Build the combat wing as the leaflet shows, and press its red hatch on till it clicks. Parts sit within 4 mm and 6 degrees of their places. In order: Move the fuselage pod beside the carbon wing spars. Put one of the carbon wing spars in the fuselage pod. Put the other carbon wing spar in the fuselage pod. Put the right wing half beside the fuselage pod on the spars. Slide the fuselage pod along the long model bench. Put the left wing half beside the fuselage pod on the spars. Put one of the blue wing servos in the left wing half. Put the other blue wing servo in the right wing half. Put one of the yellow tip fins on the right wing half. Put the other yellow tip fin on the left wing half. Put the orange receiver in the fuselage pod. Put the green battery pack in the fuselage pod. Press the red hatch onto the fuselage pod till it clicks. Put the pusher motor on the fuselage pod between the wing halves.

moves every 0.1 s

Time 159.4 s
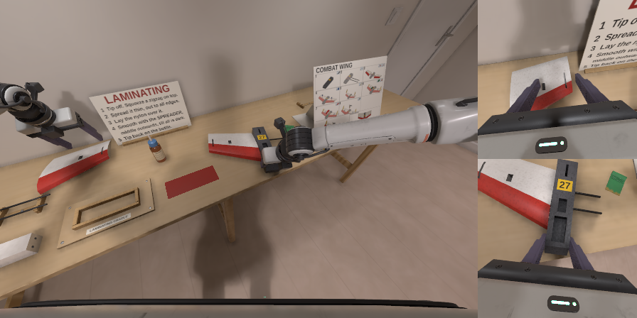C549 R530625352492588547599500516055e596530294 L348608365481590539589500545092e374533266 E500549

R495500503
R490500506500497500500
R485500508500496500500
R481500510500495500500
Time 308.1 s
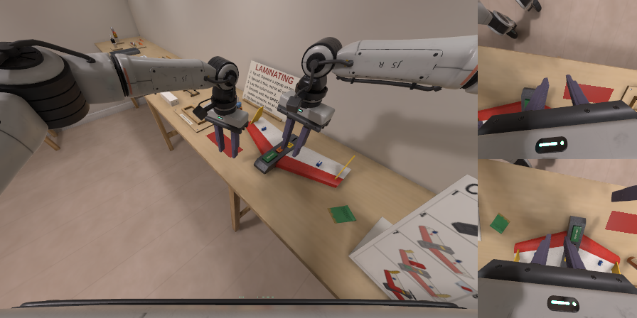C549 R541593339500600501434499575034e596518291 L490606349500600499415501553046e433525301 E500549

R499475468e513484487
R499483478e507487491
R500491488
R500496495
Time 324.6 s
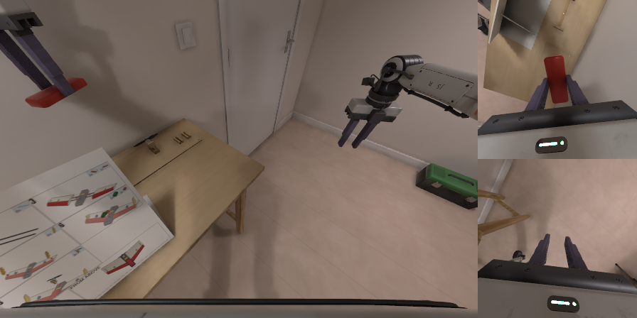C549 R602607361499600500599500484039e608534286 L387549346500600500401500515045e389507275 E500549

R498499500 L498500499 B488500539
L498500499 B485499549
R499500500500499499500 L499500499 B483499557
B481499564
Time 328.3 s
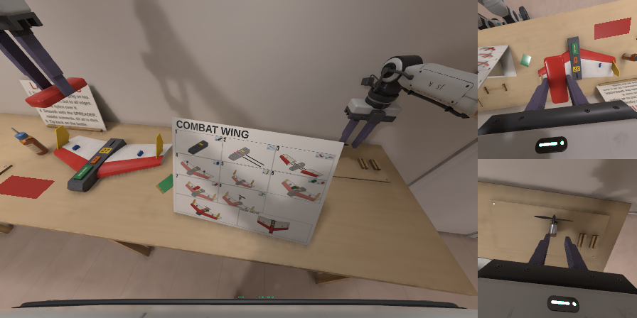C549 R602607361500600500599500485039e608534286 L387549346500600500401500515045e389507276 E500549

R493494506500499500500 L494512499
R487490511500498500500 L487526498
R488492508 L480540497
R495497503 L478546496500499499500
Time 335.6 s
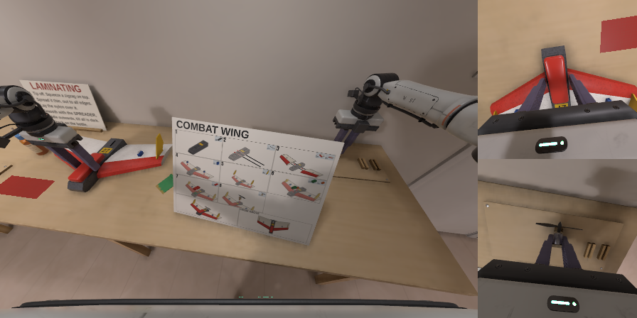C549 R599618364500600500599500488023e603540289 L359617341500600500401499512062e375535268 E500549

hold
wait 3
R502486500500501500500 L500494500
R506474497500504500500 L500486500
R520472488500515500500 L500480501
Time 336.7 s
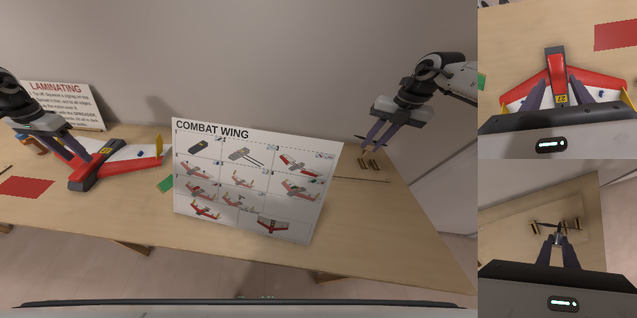C549 R616603354500600500585501447023e616533278 L360606341499600501401499512062e374531267 E500549

R539480476500530499500 L500498501
R541480476500530500500
R541480475499529500500
R540480476499529500500 L500500500
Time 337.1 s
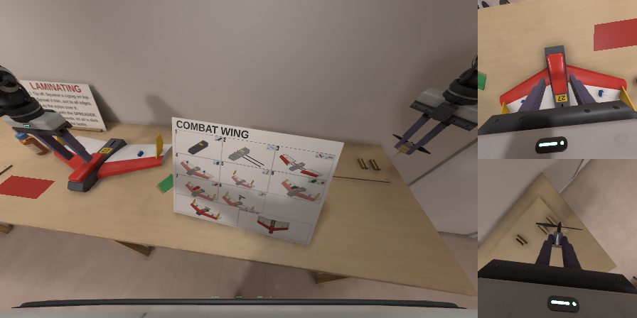C549 R636593341500600500548500412023e624530268 L360606341500600500401499512062e375531268 E500549

R538480477500528500500
R531484481500523499500
R522490487499516499500
R512495494500509500500
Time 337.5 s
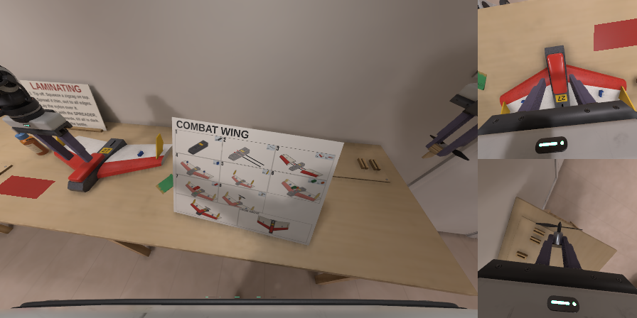C549 R648587334500600500519500402023e627529263 L360606341500600500401499512062e375531268 E500549

R504498498500503500500
R501499499
hold
hold
hold
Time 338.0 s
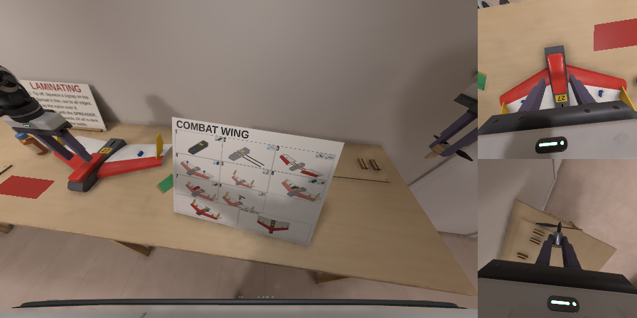C549 R649587334500600500518500402023e628529262 L360606341500600500401499512062e375531267 E500549

B497500505
B492500515
B485500526
R499499500 L499500498 B480499535
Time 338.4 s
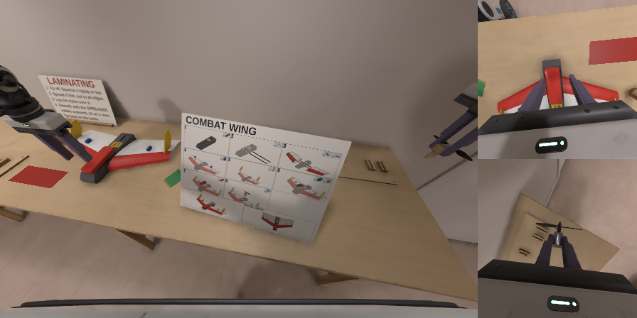C549 R649587334500600500518500402023e628528262 L360606341499600500401499512062e376531270 E500549

R499499500 L499500498 B475499544
L499499499 B470499553
R499500500 B466498561
B463497567
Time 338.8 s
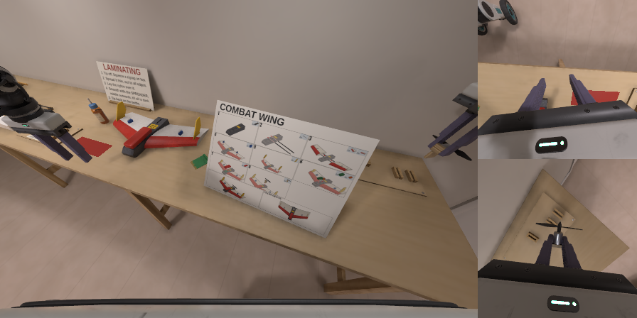C549 R649587334500600500518500402023e627528263 L360606341499600500401499512062e375531267 E500549

R500500500 L500500499 B460497572
R500500500 B458497575
B456497578
B456497579
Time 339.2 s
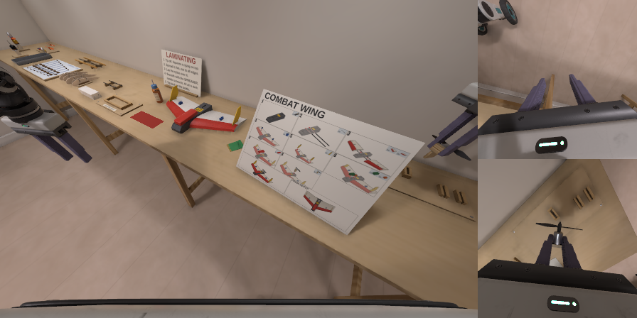C549 R648587334500600500518500402023e629529262 L359606341500600500401500512062e376531273 E500549

L500499499 B457497578
B458497576
B459497573
B462497568
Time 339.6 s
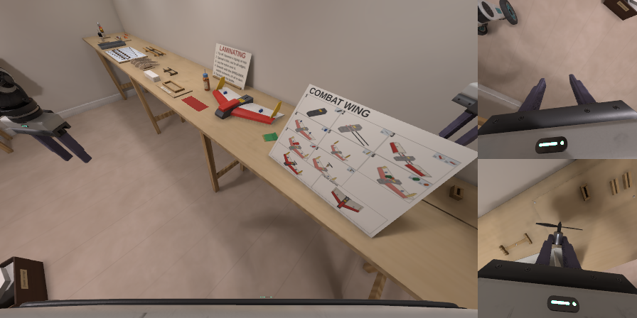C549 R648587334500600500518500402023e629529262 L359606340500600501401500512062e376531272 E500549

R501500500 B466498562
L501500501 B470499555
B474499547
L501500501 B479499538
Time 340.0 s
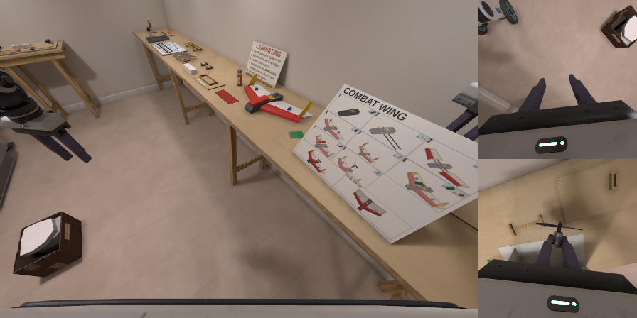C549 R649587334500600500518500402023e628529263 L360606341500600501401500512062e375531270 E500549

R501501499 B484499528
L501500502499500500500 B490500518
R502500499 L502501502
R501500500 B504500503
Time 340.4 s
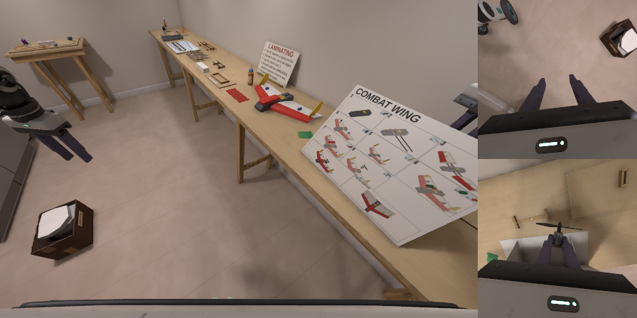C549 R649587334500600500518500402023e628529263 L360606341500600500401500512062e375531268 E500549

B513500505
B522500511
L499501501 B531501515
B540501519
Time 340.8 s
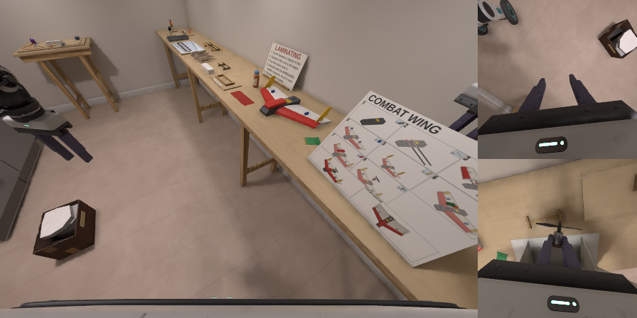C549 R649587334500600500518500402023e628529260 L360606341500600500401500512062e375531267 E500549

B548501523
R499501502 L499501501 B554501526
L499501500 B559502528
B563502530
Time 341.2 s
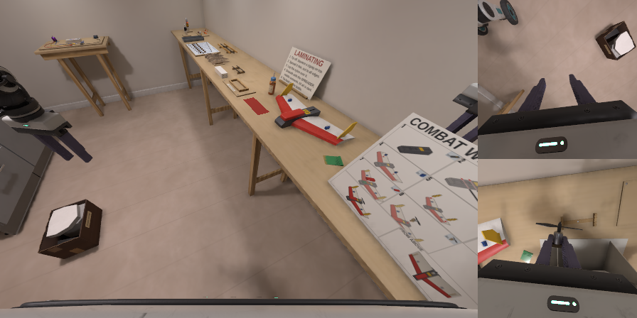C549 R649587334500600500518500402023e628529258 L360606341500600500401500512062e375531266 E500549

B566502532
B568502532
B568502532
B567502532
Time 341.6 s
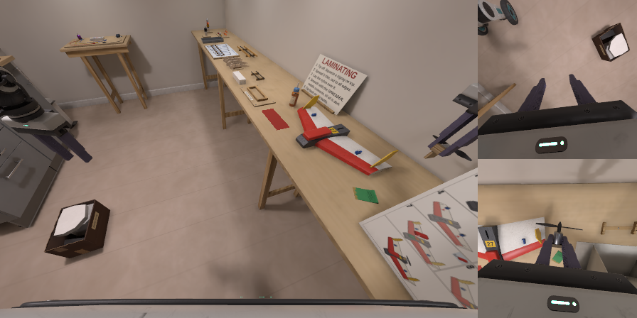C549 R649587334500600500518500402023e628529257 L360606341500600500401500512062e375531265 E500549

R500499500 B564502531
B560502529
B555501526
B548501523
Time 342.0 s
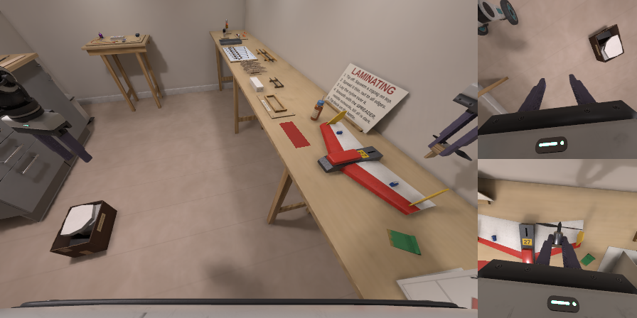C549 R649587334500600500518500402023e628528259 L360606341500600500401500512062e375531266 E500549

B541501520
B533500516
R501499498 L500499500 B525500512
L501499500 B515500507
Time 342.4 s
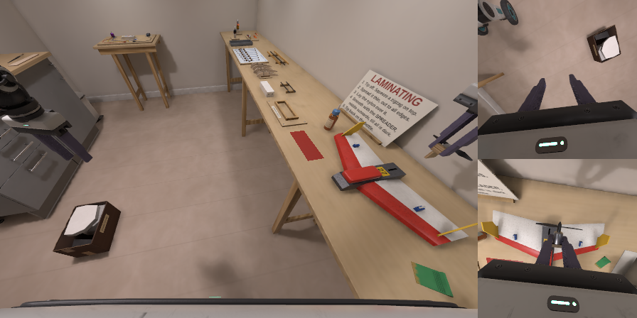C549 R649587334500600499518499402023e628528261 L360606341500600500401500512062e375531267 E500549

B506500503
hold
hold
hold
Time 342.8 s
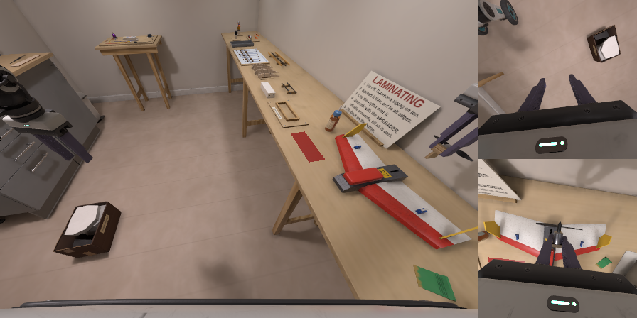C549 R649587334500600500518500402023e628529263 L360606341500600500401500512062e375531268 E500549

hold
R488518504501499499500
R478536507504498497500
R482541508510498494500
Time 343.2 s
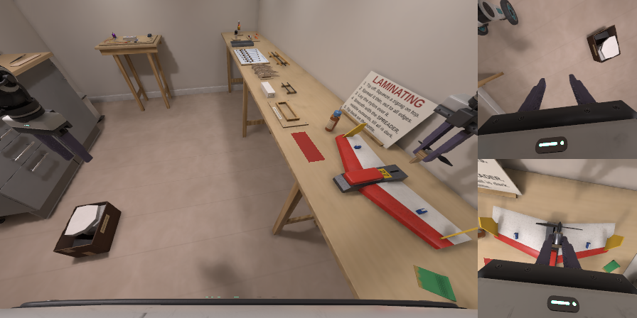C549 R643597336504600504520503402023e629531260 L360606341500600500401500512062e375531268 E500549

R490535507515499492500
R495526504512500494500
R498517502
R500509501
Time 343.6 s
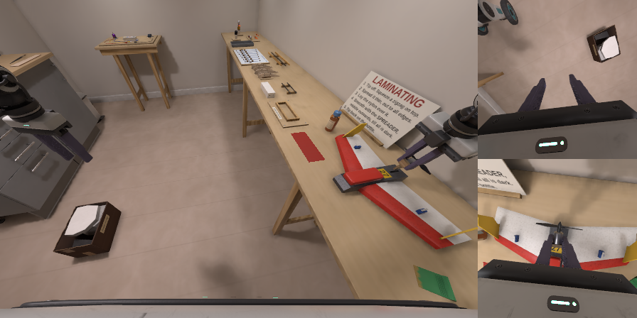C549 R641607338511598517521515403023e633535251 L360606341500600500401500512062e375531268 E500549

R500504500
hold
hold
hold
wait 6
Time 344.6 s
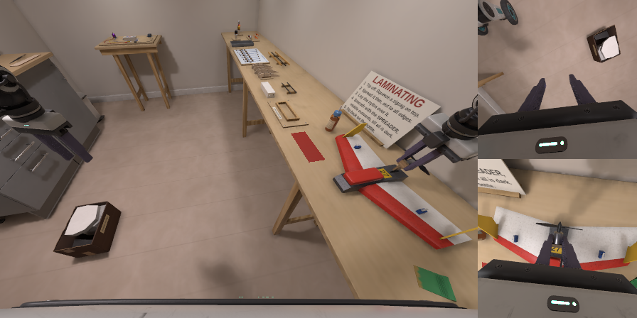C549 R641608337511598517521515403023e633536251 L360606341500600500401500512062e375531268 E500549

R500502500
R500505500
R500507499
R500506499
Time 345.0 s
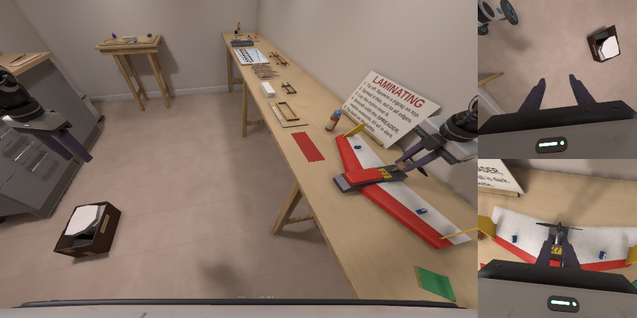C549 R641610337511598517521515403023e633536251 L360606341500600500401500512062e375531268 E500549

R500504499
hold
R500500499
R500500499
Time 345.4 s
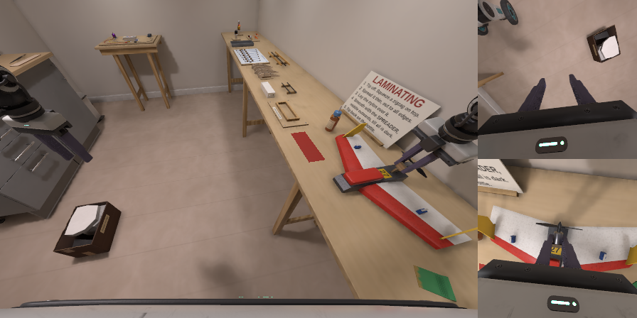C549 R641611337511598517521515403023e633536251 L360606341500600500401500512062e375531268 E500549

R499501500496500500500
R498503501492500500500
R499503502491500502500
R500504502493500506500
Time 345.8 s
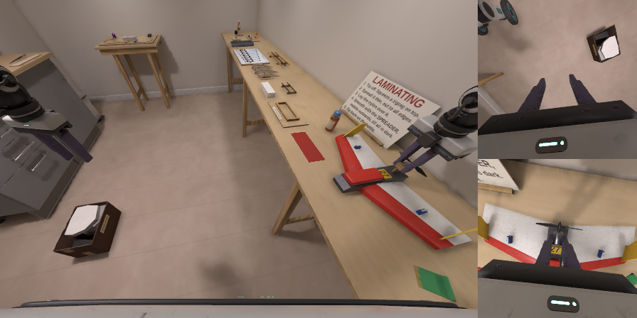C549 R641611337508599507520505402023e631536257 L360606341500600500401500512062e375531268 E500549

R501505501494500507500
R501505501494500507500
R500504501496500504500
hold
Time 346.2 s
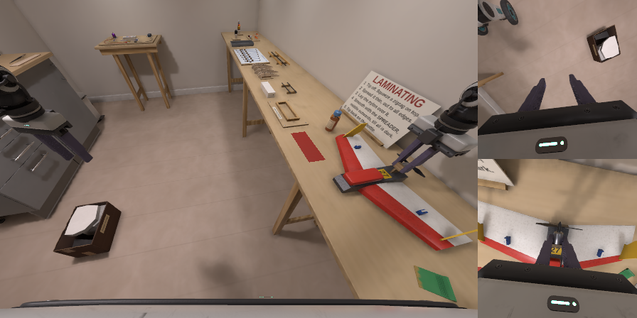C549 R642613338500600500520500402023e627537264 L360606341500600500401500512062e375531268 E500549

R500499500
hold
hold
R500502500
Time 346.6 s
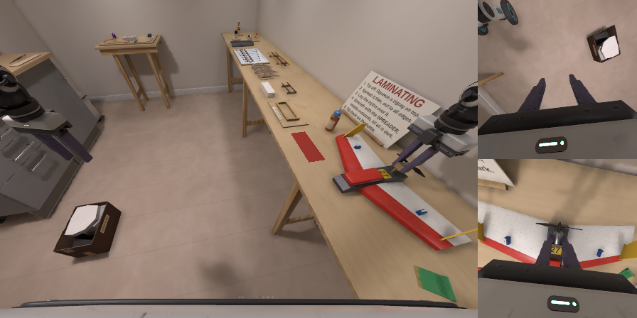C549 R642612338500600500520500402023e627537264 L360606341500600500401500512062e375531268 E500549

R500506500
R501509500
R501510500500500500517
R500507501
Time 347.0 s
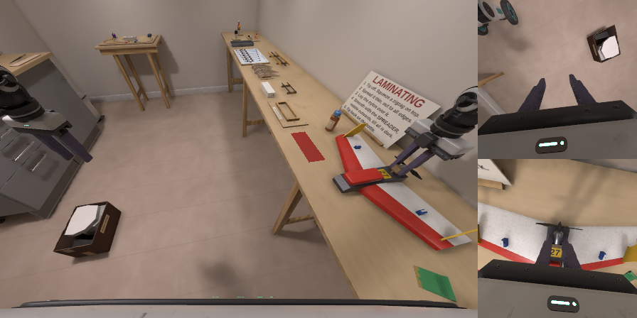C549 R642616338500600500520500402023e627538265 L360606341500600500401500512062e375531268 E500549

hold
hold
R500500500
hold
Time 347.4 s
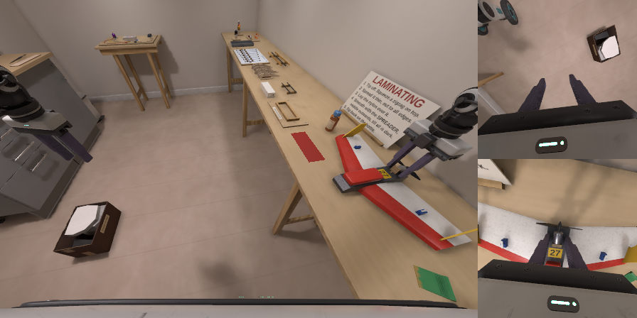C549 R642616338500600500520500402040e627538265 L360606341500600500401500512062e375531268 E500549

hold
hold
R500488499
R500476498500500500520
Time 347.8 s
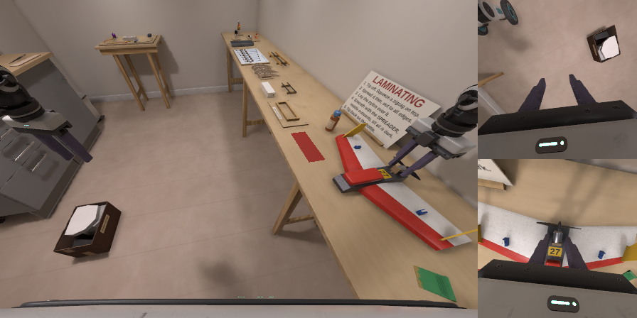C549 R642613338500600500520500402040e627538265 L360606341500600500401500512062e375531268 E500549

R500466494
R501461488500500500540
R500458483500500500540
R500460481499500500533e507486482
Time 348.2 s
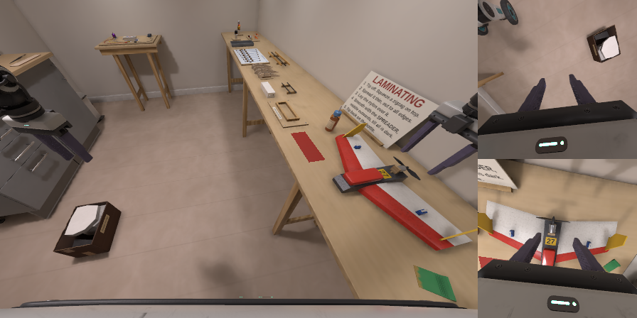C549 R642596332501600501520501402094e630533258 L360606341500600500401500512062e375531268 E500549

R500469484
R500480489
R500490494
R500495498
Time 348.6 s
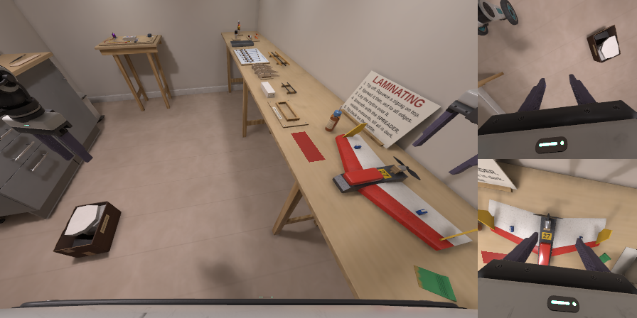C549 R642588328500600500520500402098e632530254 L360606341500600500401500512062e375531268 E500549

hold
hold
hold
hold
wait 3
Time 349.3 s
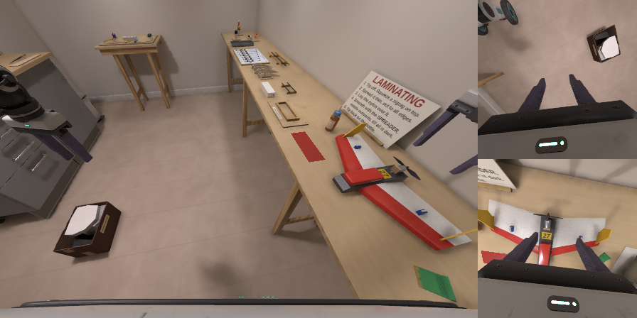C549 R642588328500600500520500402098e632530254 L360606341500600500401500512062e375531268 E500549

R483487493 L514500501500500500460
R466474485 L529499503500499500460
R457473481 L541497504500498500460
R453479480 L548497504500498500460
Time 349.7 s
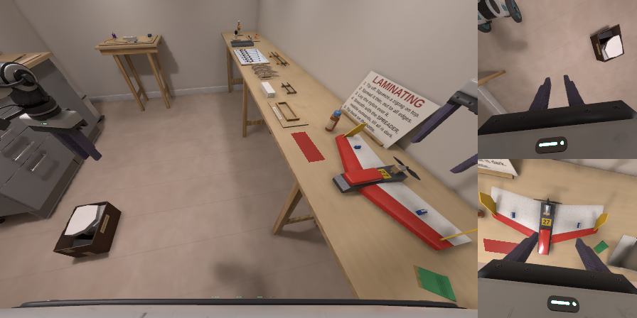C549 R627578322501600500520500402098e633529250 L374605342500600500400500510024e375530268 E500549

R451483479 L552498505500499500466
R451484479 L553498505500499499500
R451484479 L553497505500498499500
R450485479 L553497505e513493516
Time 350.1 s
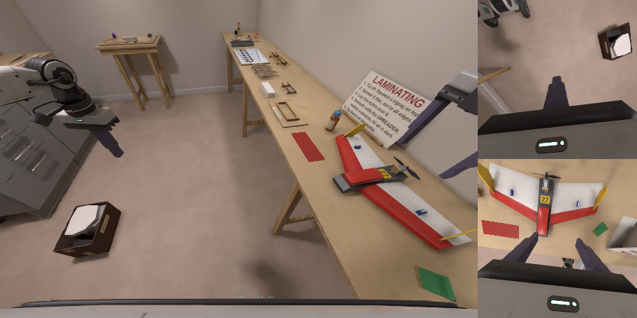C549 R606571313501600500520500402098e634529247 L397604345500600500400500507000e378529271 E500549

R450485479 L552498505500498500500e515492517
R450484479 L552498505
R450484479500500501500e495487510 L553498505500498499500
R450484479 L553498505
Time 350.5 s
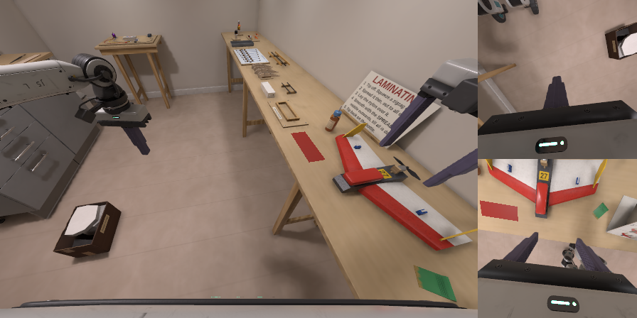C549 R587565305501600501520501402098e632525251 L417603347499600500400499505000e385526279 E500549

R450484479 L553497505500498499500
R452485480 L553498505
R462488484 L552498505500498500500
R473492489 L552498505
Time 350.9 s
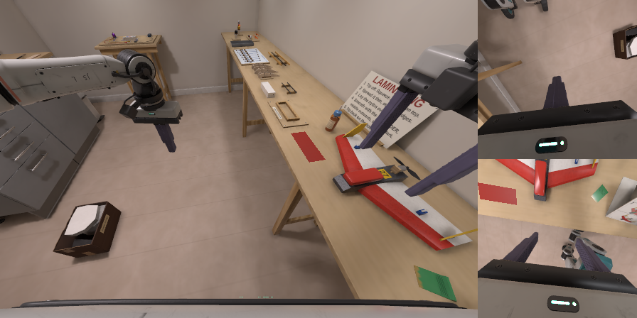C549 R567559296501600501520501402098e628518259 L443602349499600500400499502000e397525289 E500549

R485496494 L553497505500498500500e535495519
R493498497 L553498505
R498499499 L552497506500498499500
L550498505
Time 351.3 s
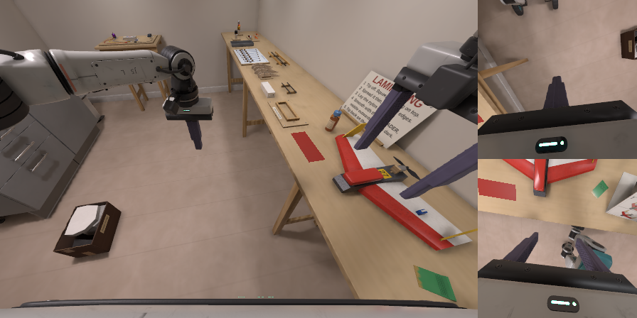C549 R564558294501600500520500402098e626516261 L466601352500600499400500499000e413524297 E500549

L540498503501499500500
L528499502501499500500
L515499502
L505500501
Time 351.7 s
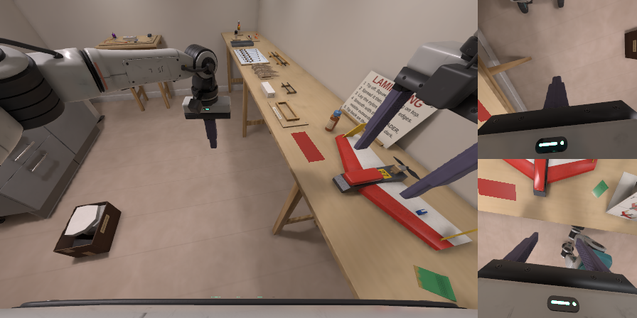C549 R564558294500600500520500402098e626516261 L477601353500600500400500498000e424525300 E500549

L501500501
hold
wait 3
B500500496
B501500489
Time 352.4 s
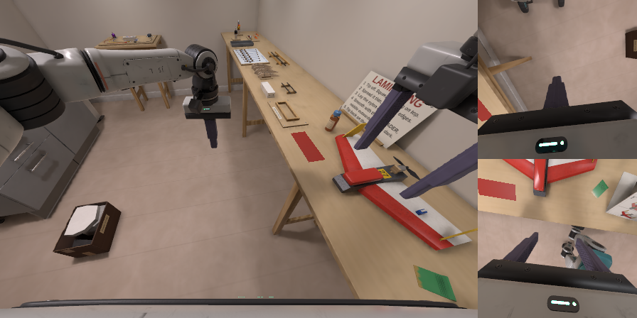C549 R564558294500600500520500402098e626516260 L477601353500600500400500498000e424525300 E500549

B502500482
B502500475
B503500467
R501500499 B504500460
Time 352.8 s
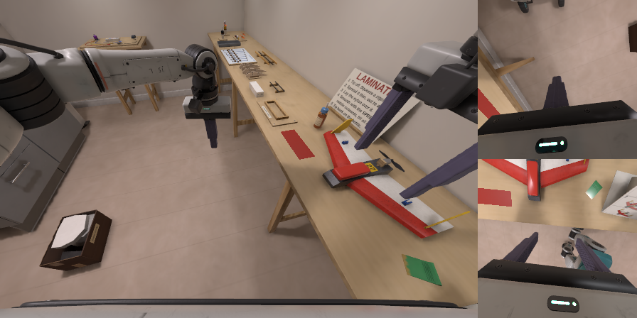C549 R564558294500600500520500402098e626516261 L477601353500600500400500498000e424525300 E500549

L501500500 B505500453
B505500447
L501500500 B506499442
B506499437
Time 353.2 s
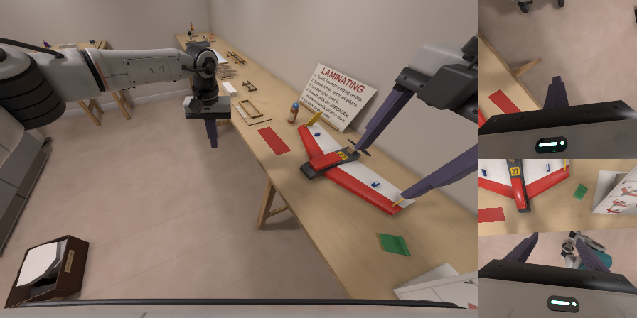C549 R564558294500600500520500402098e626516261 L477601353500600500400500498000e424525300 E500549

L501500500 B507500432
B507500428
B507499425
B508499422
